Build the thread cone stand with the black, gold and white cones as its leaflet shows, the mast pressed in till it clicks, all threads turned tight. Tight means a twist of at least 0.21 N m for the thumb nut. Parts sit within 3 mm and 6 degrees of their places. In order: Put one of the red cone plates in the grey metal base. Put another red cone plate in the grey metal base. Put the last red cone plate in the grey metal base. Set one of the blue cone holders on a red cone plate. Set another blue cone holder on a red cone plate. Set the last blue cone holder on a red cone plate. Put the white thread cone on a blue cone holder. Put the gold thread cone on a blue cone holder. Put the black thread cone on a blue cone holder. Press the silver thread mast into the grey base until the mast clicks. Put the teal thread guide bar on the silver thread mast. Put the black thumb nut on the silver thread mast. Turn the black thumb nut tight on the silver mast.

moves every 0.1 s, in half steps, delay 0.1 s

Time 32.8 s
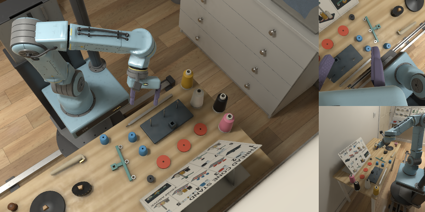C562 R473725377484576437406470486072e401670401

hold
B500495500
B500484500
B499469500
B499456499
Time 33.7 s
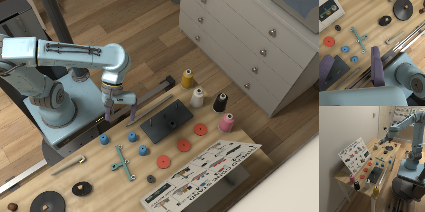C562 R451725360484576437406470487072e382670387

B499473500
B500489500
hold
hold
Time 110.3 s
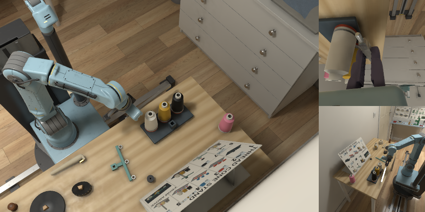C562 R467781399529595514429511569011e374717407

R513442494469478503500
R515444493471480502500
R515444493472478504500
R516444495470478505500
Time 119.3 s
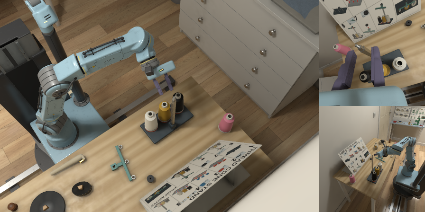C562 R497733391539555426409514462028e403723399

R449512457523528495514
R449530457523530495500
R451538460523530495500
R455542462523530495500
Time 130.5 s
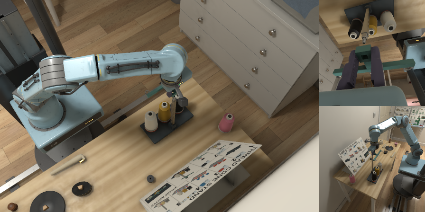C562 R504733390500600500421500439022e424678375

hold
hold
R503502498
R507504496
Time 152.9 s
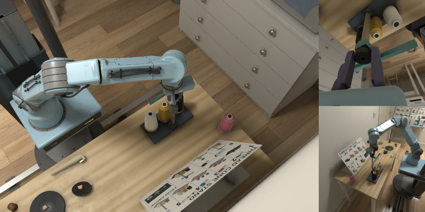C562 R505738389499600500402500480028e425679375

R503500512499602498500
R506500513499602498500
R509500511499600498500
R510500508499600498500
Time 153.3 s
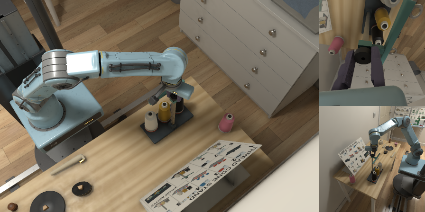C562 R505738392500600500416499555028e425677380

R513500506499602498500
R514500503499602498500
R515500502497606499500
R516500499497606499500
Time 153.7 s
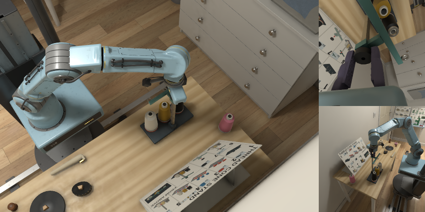C562 R507738394500600501479499598028e426677385

R516500495497606499500
R515500493498606501500e512506511
R512500490498606501500e511506510
R511500488497606499500
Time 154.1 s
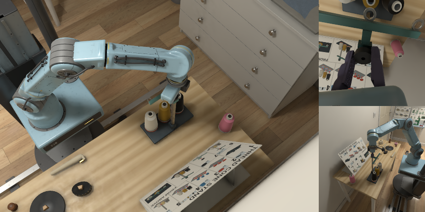C562 R510738394500600501557500582028e429678389

R508500486497604499500
R506500484498604501500
R504500483500606500500
R499500484500606500500
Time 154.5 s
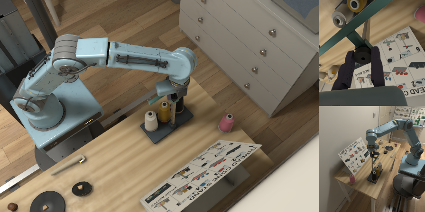C562 R511738391500600501599500515028e430678393

R497500483498606501500
R493500485498606501500
R491500486500608500500
R488500489500606500500
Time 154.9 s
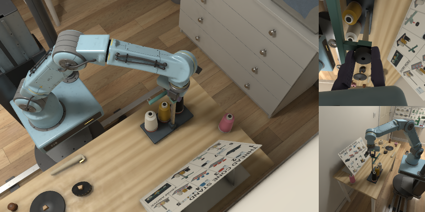C562 R511738389500600500579500439028e430678397

R487498491500598500500
R490498495500580500500
R492498495500554500510
R496498498500526500509
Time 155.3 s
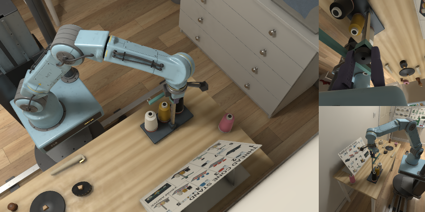C562 R509739387500600500519500402028e429677401

hold
hold
R502502499500490500500
R505502497500468500500
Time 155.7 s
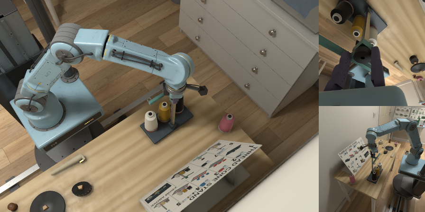C562 R508738387500600500507500400037e429676401

R508500497500442500500
R511500502500416500500
R513500506500400500500
R511500510498396501500
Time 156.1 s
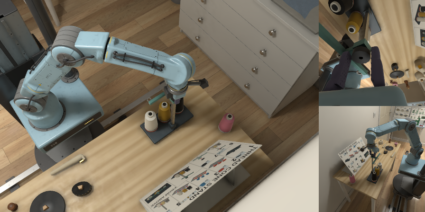C562 R510738387500600500548500412037e430677399

R509500514500394500500
R507500515501392502500e504508476
R504500514500394500500
R500500514500394500500
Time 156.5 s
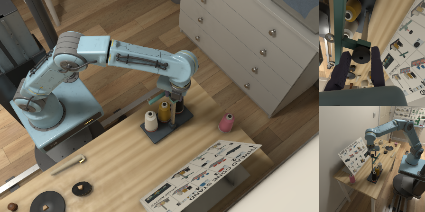C562 R512738389500600500596500473037e431679394

R496500517500394500500
R495502515500394500500
R491500513500394500500
R488500510500394500500
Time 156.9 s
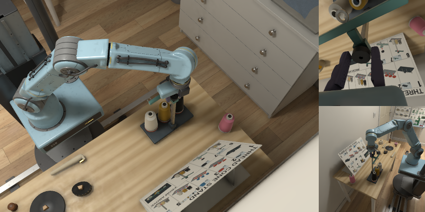C562 R512738393500600500585500552037e430679391

R488500507500396500500
R487500506500394500500
R485500502500394500500
R483500499500394500500
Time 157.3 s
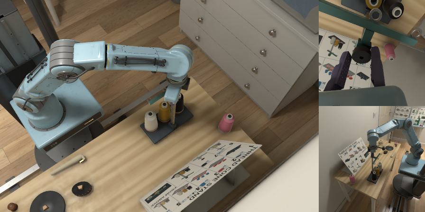C562 R509738394500600501520499598037e428678388

R483500496500396500500
R487500494500396500500
R489500490500398500500e491502470
R491500489500398500500
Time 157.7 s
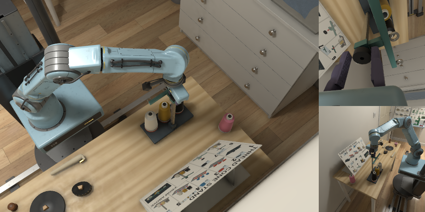C562 R506738394500600500444500583037e425677383

R491500486500398500500
R494500487500400500500
R498500485500400500500
R502500485500402500500
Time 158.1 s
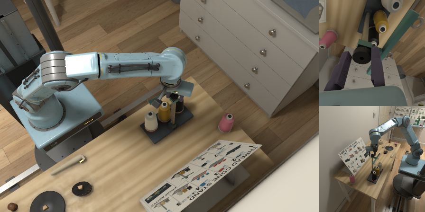C562 R504738391500600500402500519037e424678377

R503500486500404500500
R504500488500414500500
R506500491501430502500
R507502496501454502500
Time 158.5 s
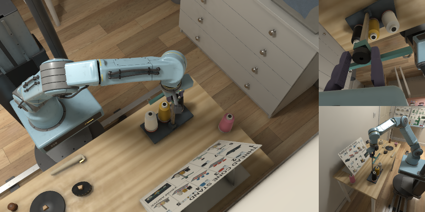C562 R504738388500600500414500450037e424680373

R506502501500480500463
hold
hold
hold
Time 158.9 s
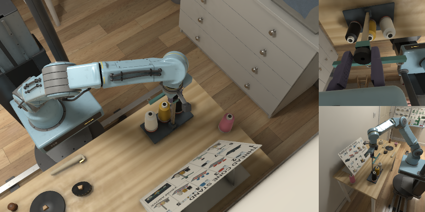C562 R505738388500600500426500433030e425681372

hold
hold
R500500500
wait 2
R499500503500524500500
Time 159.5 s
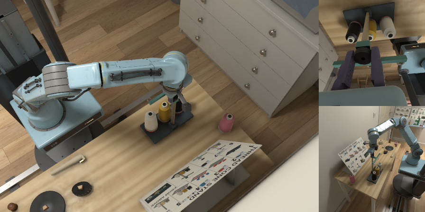C562 R505738388500600500426500433028e425681372

R496500505500552500500e498496504
R495500508500576500500
R496500509500590500500
R499500513500598500500
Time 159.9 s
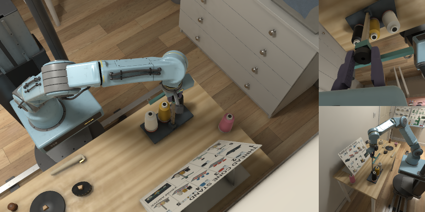C562 R505738389500600500407500463028e425680373

R500500512500598500500
R503500512499600498500
R506500510499600498500
R509500511499604498500
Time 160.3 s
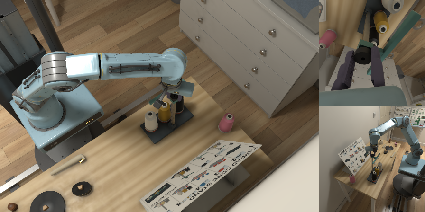C562 R504738391500600500407500536028e424678379

R511500507499602498500
R513500506499602498500
R514500503497602499500
R514500500497604499500
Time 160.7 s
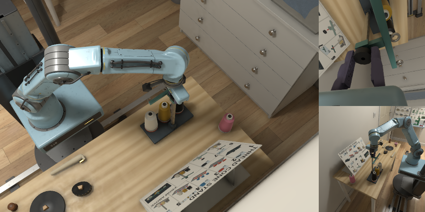C562 R506739394500600501460499592028e426677384

R515500498499604498500e511506514
R516500495497608499500e513506513
R515500493498606501500
R512500490498606501500
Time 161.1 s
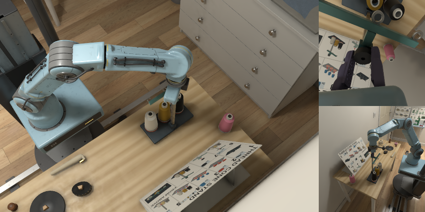C562 R509739394500600501539499592028e428678388

R510500486498606501500
R508500486498604501500
R506500484498606501500
R502500485498606501500
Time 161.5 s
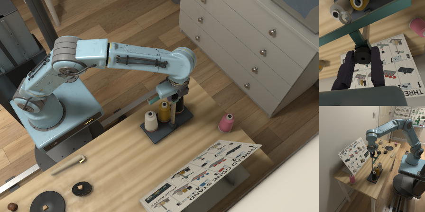C562 R511739392500600501594500535028e430678392

R499498484498606501500
R497500483498608501500
R493498485500606500500
R491498486500606500500
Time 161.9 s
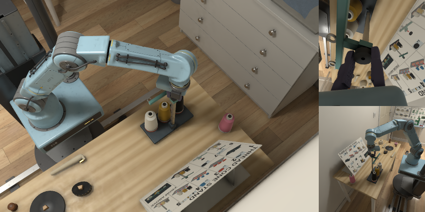C562 R511739389500600500590500457028e430678396

R488498489500606500500
R487498491500598500500
R490498495500580500500
R492498495500556500510
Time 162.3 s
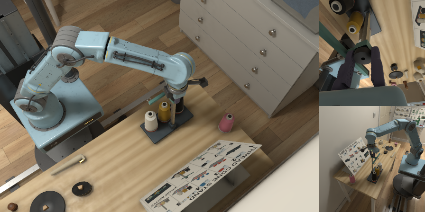C562 R509739387500600500533500405028e429677400

R496498498500528500508
hold
hold
R502502499501490502500
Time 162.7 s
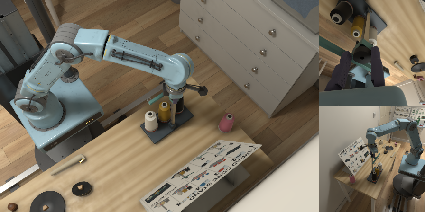C562 R508738387500600500506500400037e429676401

R505502497501466502500
R508500497500440500500
R511500502500416500500
R511500507500400500500
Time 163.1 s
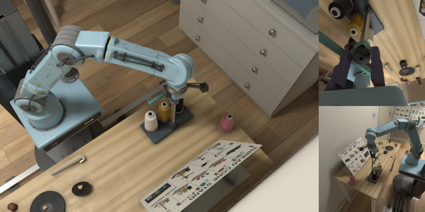C562 R509739386500600500531500405037e430677399

R513500509500394500500
R509498514500396500500e504506476
R507502515500394500500
R504502514500394500500
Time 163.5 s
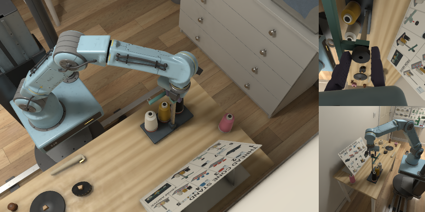C562 R512738389500600500589500455037e431679395

R501500516500392500500
R498500515500394500500
R494500513500394500500
R491500513500394500500
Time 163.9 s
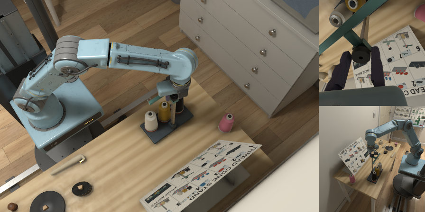C562 R512739392500600500594500534037e431679392

R488500510500396500500
R486500509500396500500
R485500507500394500500
R485500502500392500500
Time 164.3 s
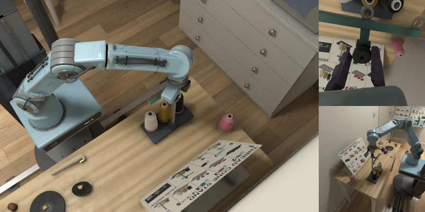C562 R510739394500600500540500591037e428678388

R485500498500394500500
R485500495500396500500
R487500494500398500500
R487500491500398500500e492502472
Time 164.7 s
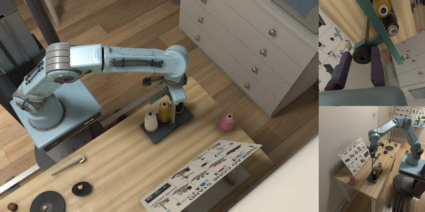C562 R506739394500600501461500592037e426677384

R491500489500398500500e492504469
R491500486500398500500
R494500487500398500500
R498500485500400500500
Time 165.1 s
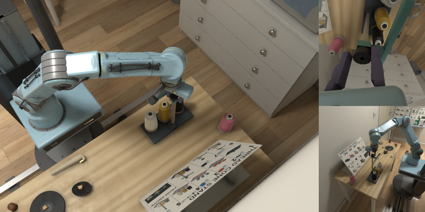C562 R504739392500600500407500538037e424677378

R502500485500400500500
R505500485500402500500
R505500490500414500500
R504500491501430502500
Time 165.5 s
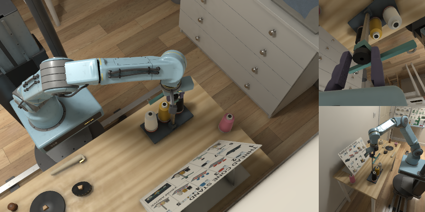C562 R504739389500600500407500463037e424679373

R504500495500456500500
R506500501500480500463
R505500504
hold
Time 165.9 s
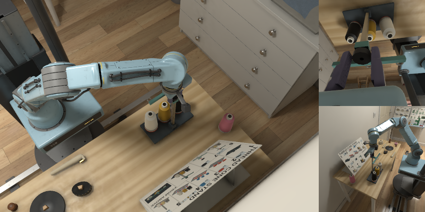C562 R505738388500600500426500433033e425681372

R500502500
hold
hold
R498502501500526500500
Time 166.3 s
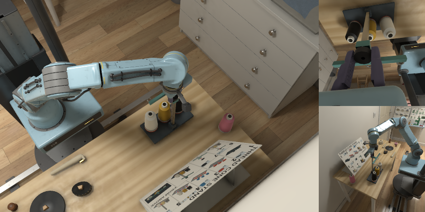C562 R505738388500600500426500432028e426681372

R496502505500554500500e498496504
R497502507500576500500
R496502509500590500500
R498502511499598498500
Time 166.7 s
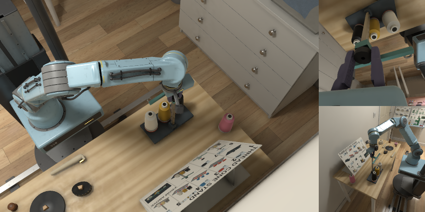C562 R505738389500600500407500462028e425680373

R502502511499600498500
R505502511500602500500
R506502510500602500500
R508502509499602498500
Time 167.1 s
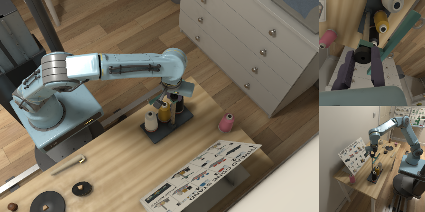C562 R505739392500600501407500536028e425678378

R511502507498602501500
R513502506498602501500
R514502503499604498500
R514502500499604498500e510504515
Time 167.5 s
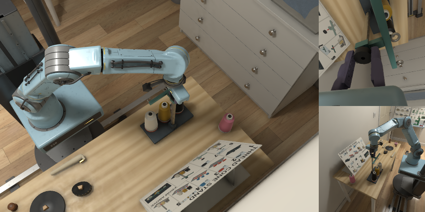C562 R506739394500600500460499592028e426677384

R515502498498608501500
R516502495498608501500
R514502491499604498500
R512500490499604498500
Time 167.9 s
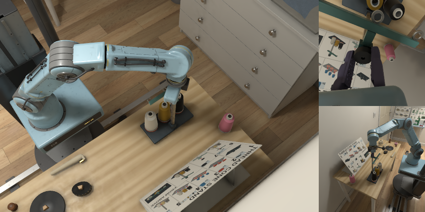C562 R509739394500600501539500592028e428678388

R511502488498606501500
R508500486498606501500
R505500485500606500500
R502500485500606500500
